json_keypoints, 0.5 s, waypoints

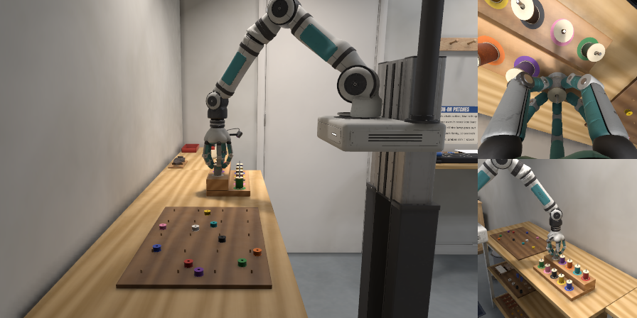R 527 -242 114, 0 0 -100, 44 90 0, 34, tips 0 -27 147, 23 -8 147, 14 20 147, -15 20 147, -24 -8 147. Base. Camera 455 1190 396, -1 -98 -18, -100 1 1
{"arm": {"points": [526.5, -241.8, 234.1, 514.5, -265.9, 114.0, 538.6, -217.4, 114.1], "thumb": [0.0, -26.6, 146.7], "index": [23.3, -8.1, 147.1], "middle": [13.7, 19.6, 146.7], "ring": [-15.0, 19.7, 147.0], "little": [-23.6, -7.9, 146.7]}, "base": [0.0, 0.0, 0.000]}

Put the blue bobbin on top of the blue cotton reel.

{"arm": {"points": [526.5, -241.1, 253.7, 513.0, -268.7, 133.6, 540.5, -213.3, 133.7], "thumb": [0.0, -28.6, 146.7], "index": [28.0, -9.3, 146.4], "middle": [17.2, 24.0, 145.9], "ring": [-17.7, 24.0, 146.4], "little": [-26.8, -9.2, 146.1]}, "base": [0.0, 0.2, 0.000]}
